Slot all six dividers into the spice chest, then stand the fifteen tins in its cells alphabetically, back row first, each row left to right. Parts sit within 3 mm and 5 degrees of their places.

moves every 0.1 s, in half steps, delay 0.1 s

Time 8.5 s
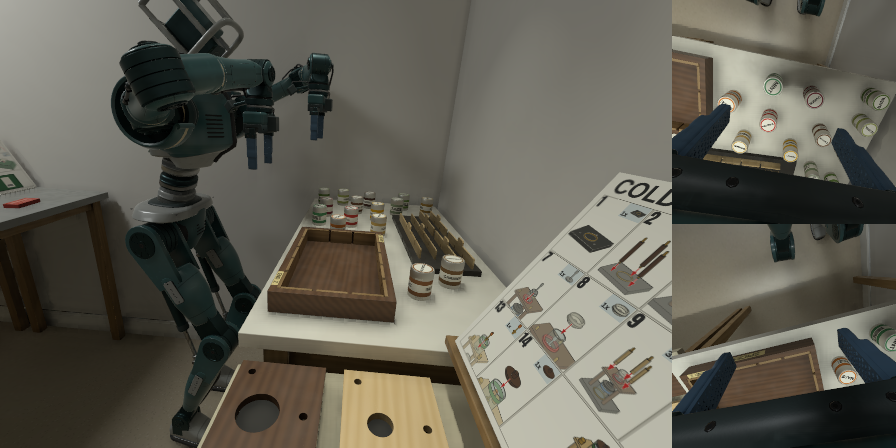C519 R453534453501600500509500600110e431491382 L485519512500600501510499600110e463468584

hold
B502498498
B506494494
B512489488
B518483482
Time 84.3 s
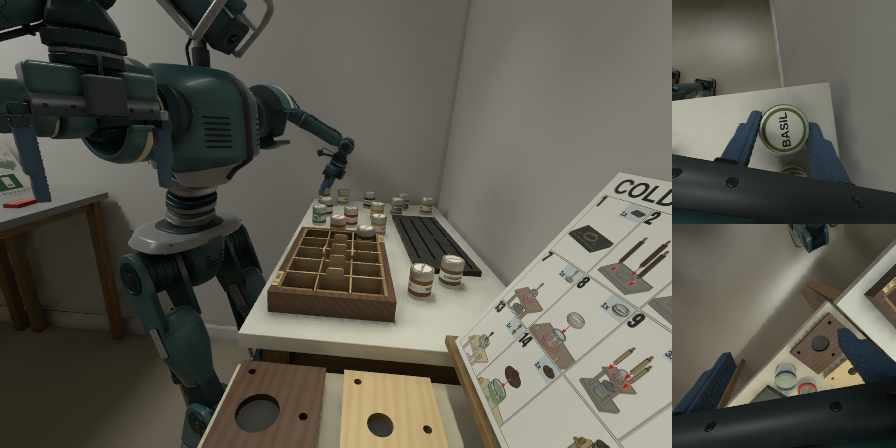C519 R437527338500600500564500577110e371503319 L490577576461591517540500592048e444494570

L498434498e477494496
L499412494
L506414475500502500500e491474493
L512430449500504500500e507460493
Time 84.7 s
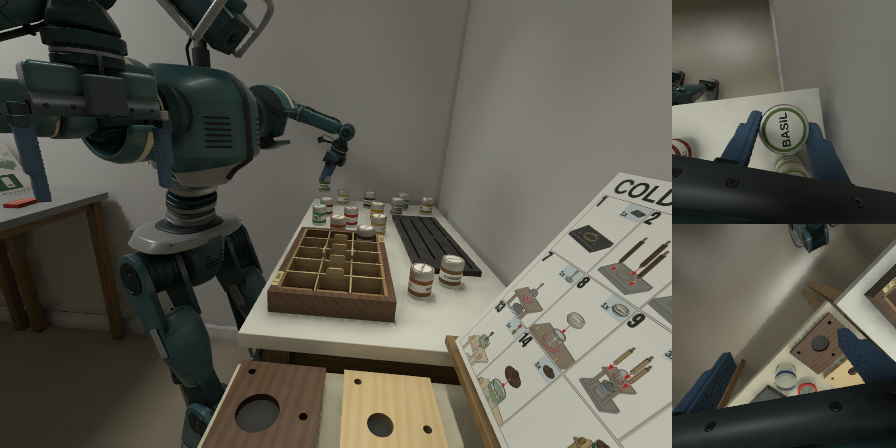C519 R437526338500600500564500577110e371503319 L491559574462591517541499591048e439490568

L518458422500506502500e525456494
L521482405498508502500e540478500
L524496399498508500500e550504506
L524500399500508500500e558506507
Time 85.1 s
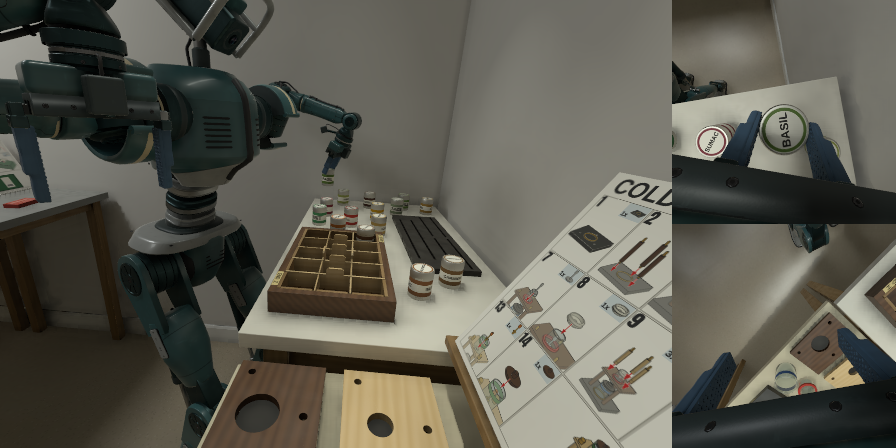C519 R437526338500600500564500577110e371503319 L495553554463591520546500589048e447485568

L524500399500508500500e573502500
L524500397498508500500e579518499
L522500399498508500500e585538498
L522502401498510500500e594552493
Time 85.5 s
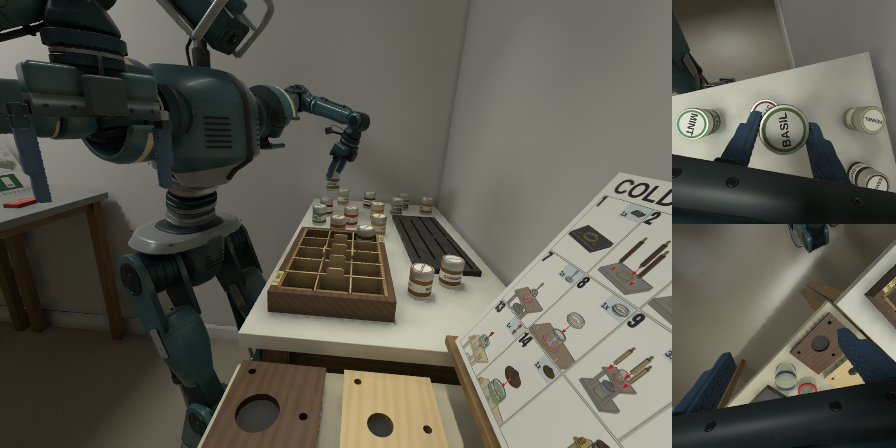C519 R437526338500600500564500577110e371503319 L500553532464591522551499586048e464489568

L524502399498510500500
L524500397500508500500
L522500399500508500500
L522500399500508500500
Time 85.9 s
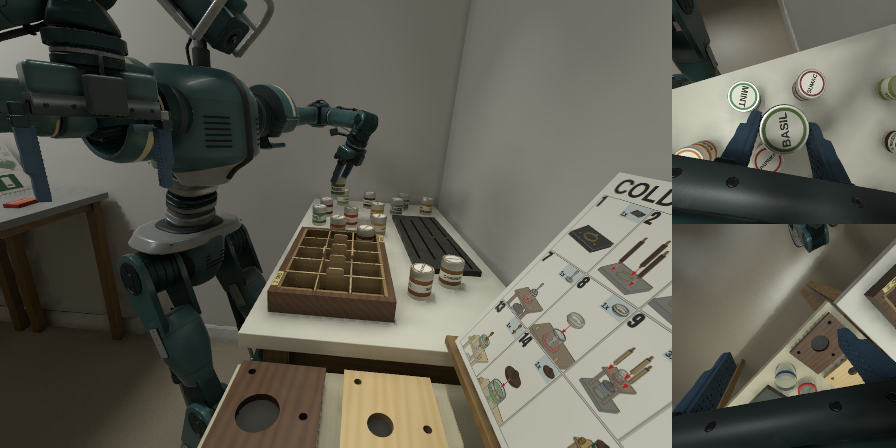C519 R437526338500600500564500577110e371503319 L504553512465591524557499582048e482499565

L524500401500508500500e602556431
L524502399498510500500e595534422
L522500399498510500500e585518415
L522500399500508500500e577510413
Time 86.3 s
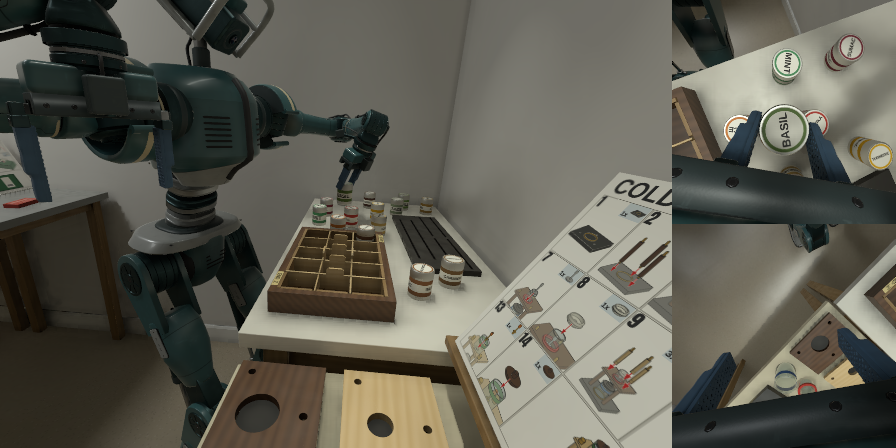C519 R437527338500600500564500577110e371503319 L510554489467591527562500578048e505511549

L522500399500508500500e568496410
L522500399498508500500e560476405
L522500399498508498500e551460403
L524500397498508498500e543454402
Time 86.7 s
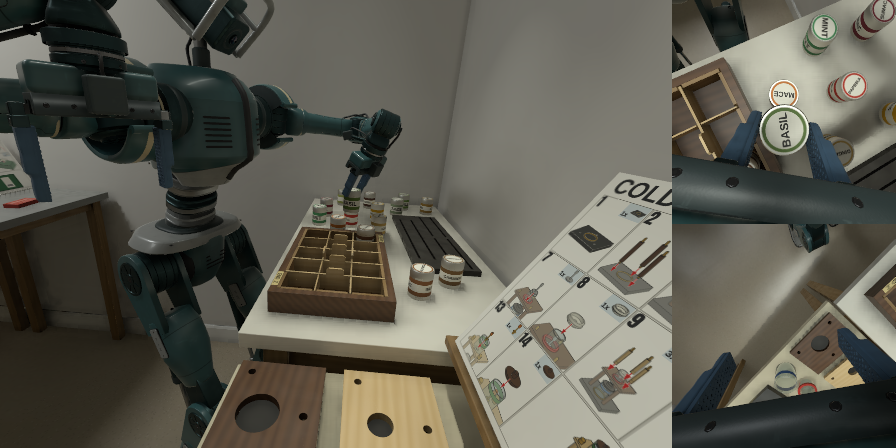C519 R437526338500600500564500577110e371503319 L514554467469590529567500574048e521510529

Re498500500 L524500399498508500500e532450400
L522502399498510500500e522446399
L524506401498510498500e514460396
L523510407498508498500e507486404
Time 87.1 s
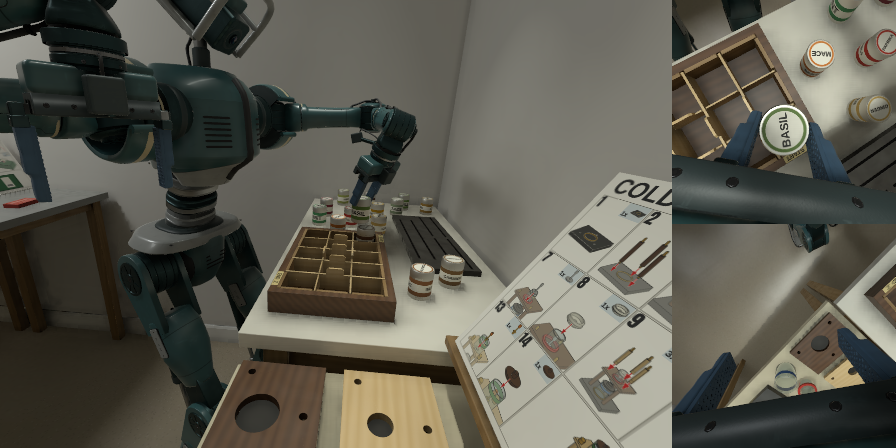C519 R437526338500600500564500577110e371503319 L520554442471590531573499568048e529498499

L516518435
L508522464498504500500
L504514485
hold
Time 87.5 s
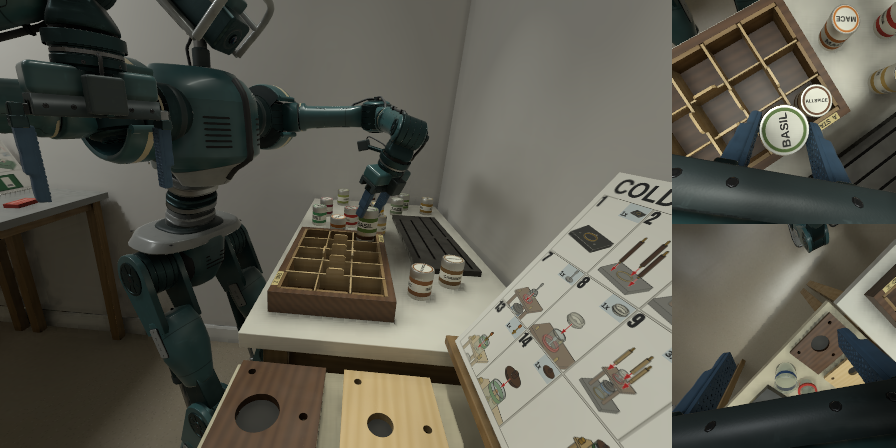C519 R437526338500600500564500577110e371503319 L522557432472591532575500566048e529499490

L500500500
hold
L500502500
L500512500
L500524500502500500500
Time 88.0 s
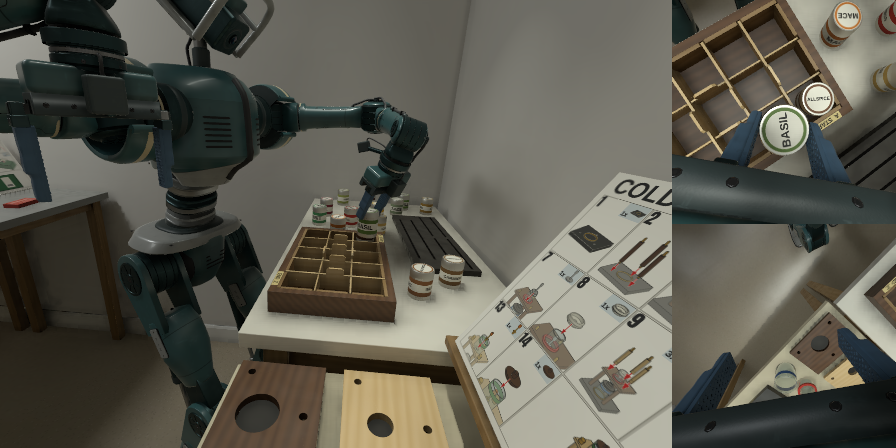C519 R437526338500600500564500577110e371503319 L522559432472591531575500566048e529500489

L500542500
L500554500
L500554502
L500548502
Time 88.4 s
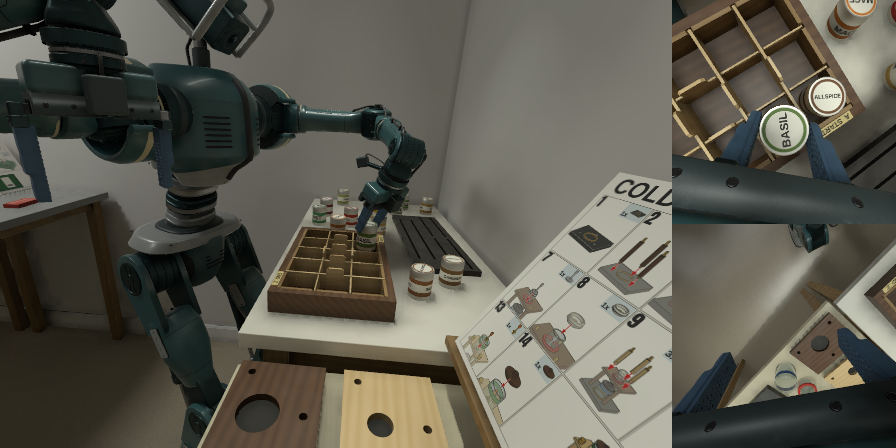C519 R437526338500600500564500577110e371503319 L522568432472590532575499566048e529504488

L500534500
L500520500
L500510500
L500504500500500500512e500494500
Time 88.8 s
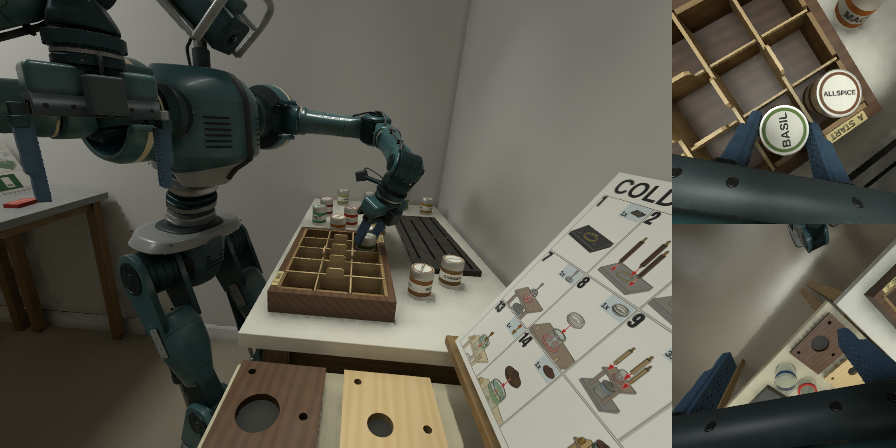C519 R437526338500600500564500577110e371503319 L522575432472591532575499566048e529508488

L500504500
hold
L500500500
hold
hold
